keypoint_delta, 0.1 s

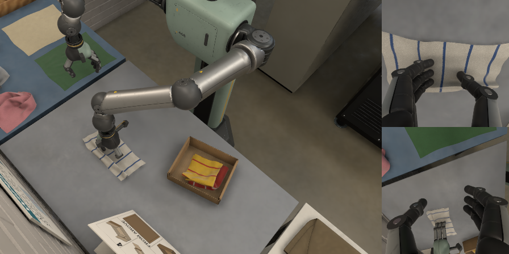R -353 1007 838, 0 100 0, 85 0 53, 76, tips 0 -47 145, 23 46 146, 0 46 146, -23 45 147. L -225 1177 561, 0 100 -1, 69 -1 -72, 46, tips 0 32 145, 23 -31 147, 0 -31 146, -23 -31 146. Base. Camera 1202, 7 86 50, 100 -8 0

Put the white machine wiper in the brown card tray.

R500500500504500502496500498i500500500r500500500 L500503500503500496496500503t500500500i500501500m500500500r500500500 B500500500
